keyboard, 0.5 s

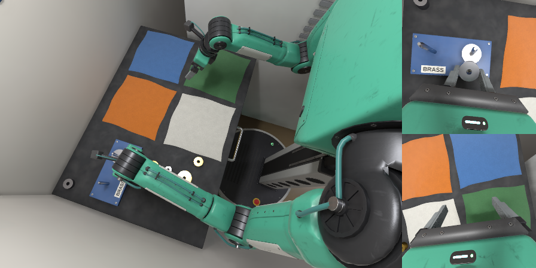R -26 657 496, -41 90 14, 34 1 94, 110. L -279 718 117, -40 90 19, 40 -1 92, 46. Base. Camera 1606, 0 96 30, 100 0 0

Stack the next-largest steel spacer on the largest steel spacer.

L> a2 r35 w1 k5 q4 l12 x10
